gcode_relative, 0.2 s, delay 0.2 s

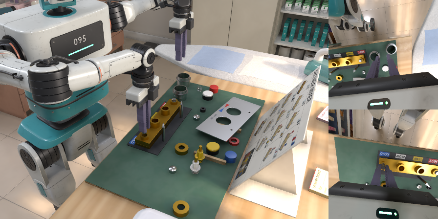R 362 46 87, 0 -1 -100, -20 98 -1, 14. L 246 409 172, 0 0 -100, -21 98 0, 26. Base. Camera 944 -594 762, -50 65 -57, 79 62 0

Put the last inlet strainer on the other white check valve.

T1 G91 G1 X0.1 Y0.0 Z-4.2 A0.0 B0.0 C0.0 S0.2
